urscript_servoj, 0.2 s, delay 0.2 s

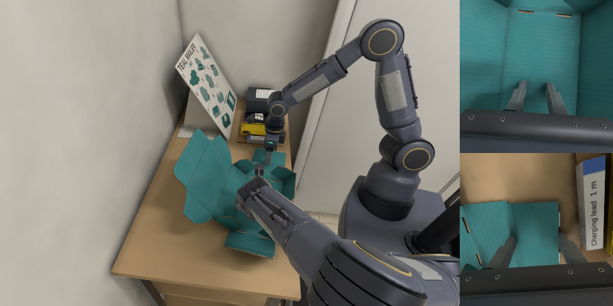R joints -12 32 -15 103 -13 46 5, 460 -210 15, 0 5 -100, 7 -100 -5, 71. L joints 17 42 37 107 -32 38 -49, 447 42 18, 3 -43 -90, -100 -7 -1, 32. Torso joints 420. Base. Camera 387 474 680, 23 -68 -70, -95 -33 0
servoj([-0.2066, 0.5643, -0.2549, 1.7952, -0.2331, 0.8066, 0.0828]) # right
rq_move(90) # right
servoj([0.2895, 0.7357, 0.6506, 1.8668, -0.5531, 0.6683, -0.8551]) # left
rq_move(181) # left
set_torso([0.420])
set_base([0.000, 0.000, 0.0000])

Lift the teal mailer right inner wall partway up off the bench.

servoj([-0.2352, 0.5120, -0.2469, 1.7741, -0.2260, 0.8869, 0.0930]) # right
rq_move(97) # right
servoj([0.2774, 0.7551, 0.6254, 1.8726, -0.5757, 0.6421, -0.8429]) # left
set_torso([0.419])
set_base([0.000, 0.000, 0.0001])
